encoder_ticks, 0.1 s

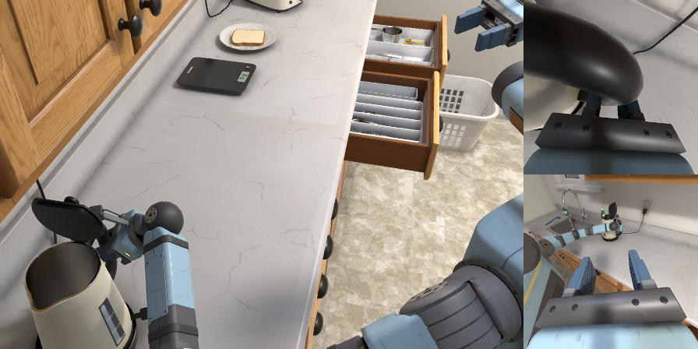R joints 73 29 -23 126 -86 67 8, 409 -92 523, 17 97 -16, 98 -16 11, 53. L joints 30 64 -23 102 -162 84 73, 623 641 138, 51 63 -58, 80 -60 6, 26. Torso joints 423. Camera -166 736 991, 63 -39 -67, -53 -85 0
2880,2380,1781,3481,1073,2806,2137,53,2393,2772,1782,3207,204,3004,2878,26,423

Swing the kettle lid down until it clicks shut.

2878,2378,1775,3479,1070,2805,2144,53,2407,2774,1785,3216,212,3022,2868,0,423
